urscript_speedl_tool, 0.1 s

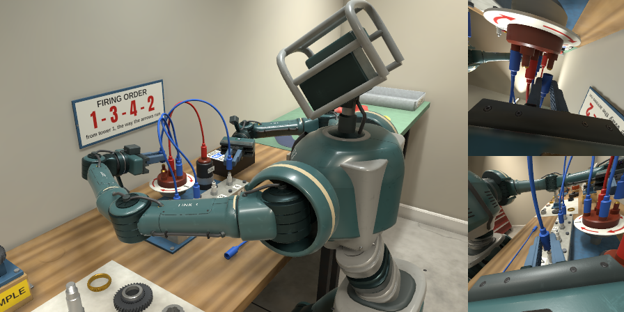R -16 494 1134, -26 15 -95, -97 -1 26, 17. L -227 455 1090, 70 14 70, -70 0 71, 17. Base. Camera 1466, 0 39 92, 100 1 0

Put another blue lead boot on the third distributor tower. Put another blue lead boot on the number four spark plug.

speedl(in_tool([-0.075, -0.001, 0.006, 0.00, 0.00, 0.00]), a=5) # right
rq_move(255) # right
speedl(in_tool([0.072, 0.005, 0.005, 0.00, 0.00, 0.00]), a=5) # left
rq_move(255) # left
set_base([0.000, 0.000, 0.00])
